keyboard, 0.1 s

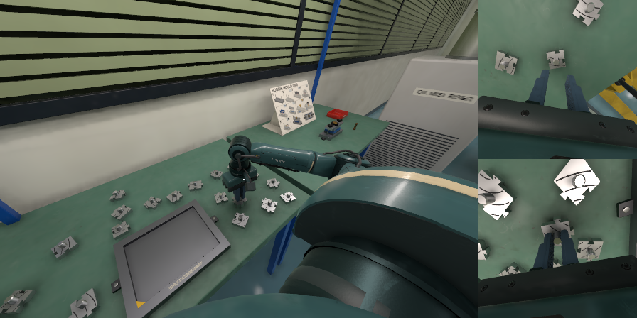R 3 457 391, 0 100 1, -83 0 -55, 13. L -519 387 99, 1 100 0, -34 0 -94, 28. Base. Camera 496, 0 59 81, 100 0 0

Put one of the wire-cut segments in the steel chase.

R> a4 r9 s5 e5 x13
